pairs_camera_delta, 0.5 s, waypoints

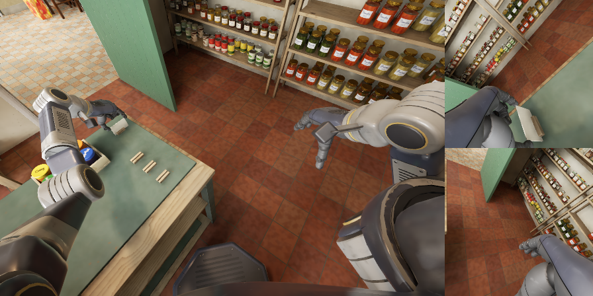R 215 -10 465, 0 56 83, -18 -81 55, 96, tips 15 -12 123, 21 106 124, 4 106 125, -13 107 122, -28 104 102. L -444 -102 770, -14 47 87, -57 68 -46, 41, tips 15 -14 124, 15 -97 126, 6 -44 74, -10 -40 66, -21 -39 59. Base. Camera 1428, 0 -56 -83

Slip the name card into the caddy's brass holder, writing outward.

R: position x=+0 y=+0 z=+0 rotation rx=+0.1 ry=+0.0 rz=+0.0 | L: position x=+1 y=-19 z=-29 grip=-16 thumb thumb_x=+1 thumb_y=-5 thumb_z=+0 index index_x=+0 index_y=+5 index_z=+0 middle middle_x=+0 middle_y=+0 middle_z=-6 ring ring_x=+0 ring_y=+0 ring_z=-4 little little_x=+1 little_y=-1 little_z=-4 | base forward=+0 left=+0 turn_left=+0.0
